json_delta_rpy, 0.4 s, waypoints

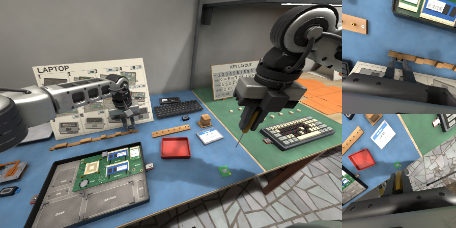R 290 -290 195, 0 0 -100, -39 -92 0, 16. L 562 34 25, 0 0 -100, 0 100 0, 19. Base. Head -17 39. Camera 122 -25 424, 74 -23 -63, -29 -96 0

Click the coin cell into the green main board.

{"right": {"position": {"x": -0.1, "y": 0.1, "z": 0.2}, "grip": 0.00}, "left": {"position": {"x": -32.7, "y": 0.4, "z": 7.8}, "rotation": {"roll": -0.2, "pitch": 0.1, "yaw": 0.0}}, "base": {"forward": -0.2, "left": 0.0, "turn_left": 0.0}}
